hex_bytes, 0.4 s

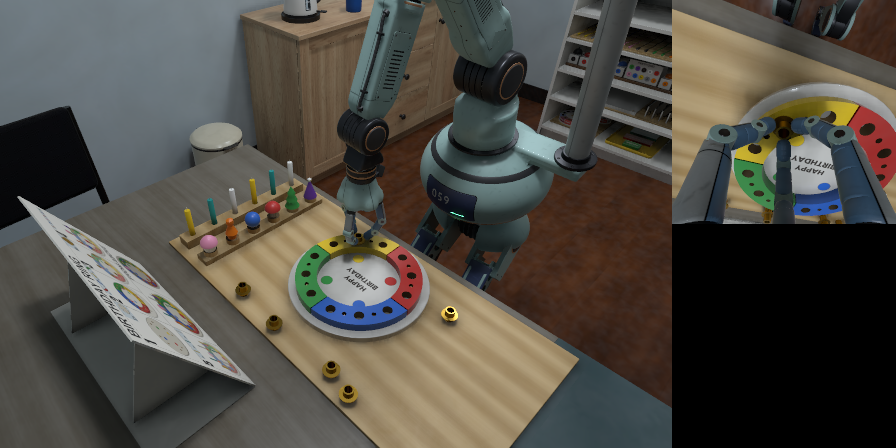R 48 684 811, 0 100 0, 51 0 -86, 22, tips 0 -20 146, 16 9 146, -17 9 146. Base. Camera 744, 0 63 78, 100 0 0

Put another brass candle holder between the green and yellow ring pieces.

7D780479A800800800CEA8007F28018148117FE7ED80F802800800800
